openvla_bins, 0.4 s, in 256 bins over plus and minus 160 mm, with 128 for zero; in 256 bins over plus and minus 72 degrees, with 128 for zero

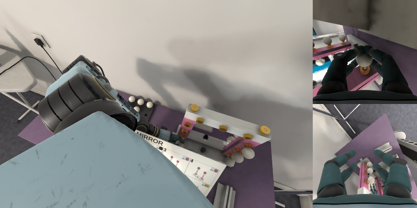R 484 255 336, 0 56 83, -84 45 -30, 39, tips 18 -27 131, 19 28 131, -19 27 131, -19 -27 131. L 110 207 668, 81 50 32, -49 26 83, 0, tips 19 4 131, 19 -8 131, -19 -21 131, -19 20 131. Base. Head 52 56. Camera 1479, 0 -56 -83

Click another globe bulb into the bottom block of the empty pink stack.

128 128 128 128 128 128 88 128 128 128 128 128 128 128 128 128 128 128 128 130 125 130 130 127 125 0 128 128 128 128 128 128 128 128 128 128 128 128 128 128 128 128 128
